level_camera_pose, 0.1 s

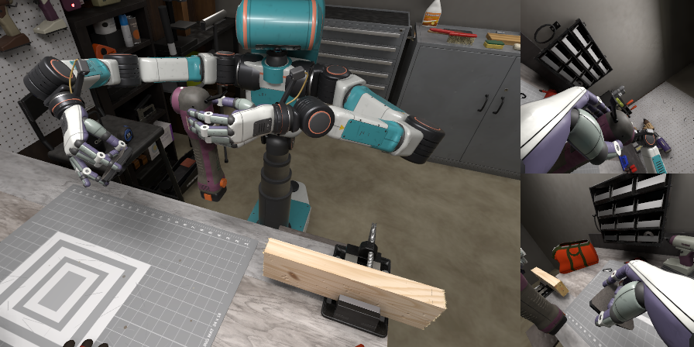R -292 389 512, 76 65 0, -8 9 -99, 26, tips 7 18 127, 24 81 124, 6 37 104, -24 94 120, -34 110 93. L -106 283 531, -92 -8 39, 40 0 92, 51, tips 15 -15 122, 20 -81 123, 3 -82 123, -13 -82 120, -29 -77 107. Camera 634, 1 64 76, 100 -1 0
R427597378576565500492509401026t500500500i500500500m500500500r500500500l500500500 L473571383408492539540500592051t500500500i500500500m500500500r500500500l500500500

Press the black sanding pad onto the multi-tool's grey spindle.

R428590382585552495484516403011t496517497i499498500r504483501l502499501 L473570383408492539540500592037t505464485i500522497m500516496r501506500l500501500
